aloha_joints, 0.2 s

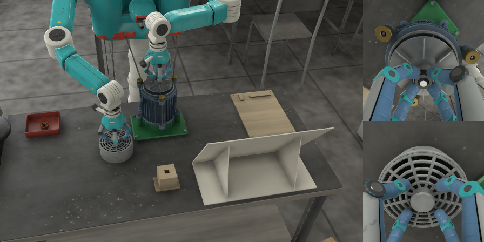R joints 72 26 -72 53 79 -79 -49, 575 -162 72, 0 0 -100, 0 100 0, 50, tips 0 -32 123, 31 0 123, 0 31 123, -32 0 123. L joints 92 26 -73 82 -87 90 -14, 462 17 251, 1 0 -100, 2 -100 0, 17, tips 0 15 122, 15 0 122, 0 -16 122, -16 0 122. Torso joints 463. Base. Camera 1606 -150 1118, -71 16 -69, 19 98 4
[1.613, 0.449, -1.280, 1.438, -1.514, 1.572, -0.246, 0.14, 0.000, 0.015, 0.122, 0.015, 0.000, 0.122, 0.000, -0.016, 0.122, -0.016, 0.000, 0.122, 1.250, 0.447, -1.253, 0.925, 1.371, -1.372, -0.863, 0.39, 0.000, -0.032, 0.123, 0.031, 0.000, 0.123, 0.000, 0.031, 0.123, -0.032, 0.000, 0.123, 0.463, 0.000, 0.000, 0.000]

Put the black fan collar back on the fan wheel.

[1.617, 0.449, -1.279, 1.438, -1.509, 1.578, -0.246, 0.02, 0.000, -0.005, 0.110, -0.013, 0.000, 0.103, 0.000, 0.012, 0.103, 0.012, 0.000, 0.103, 1.251, 0.447, -1.253, 0.924, 1.371, -1.373, -0.864, 0.40, 0.000, -0.032, 0.123, 0.031, 0.000, 0.123, 0.000, 0.032, 0.123, -0.032, 0.000, 0.123, 0.463, 0.000, 0.000, 0.000]
